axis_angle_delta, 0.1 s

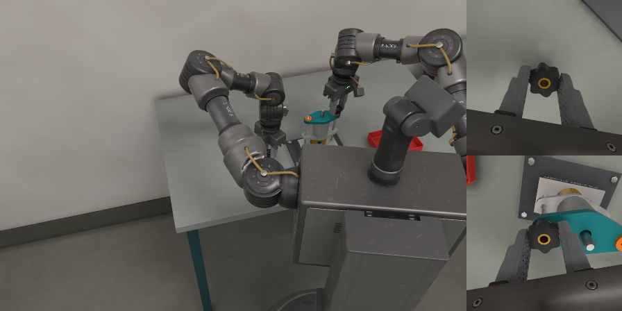R 529 49 193, 0 0 -100, -70 71 0, 32. L 450 266 42, 0 0 -100, -69 -72 0, 32. Base. Camera -578 223 1172, 66 11 -74, 12 -99 -4

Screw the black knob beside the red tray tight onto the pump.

right position: 0.0 0.0 0.0; rotation: 0.00 0.00 1.00 30.5; gripper: 2.3
left position: 0.1 0.1 -1.4; rotation: -0.18 -0.97 0.15 0.1; gripper: 2.3
base: 0.0 0.0 0.0
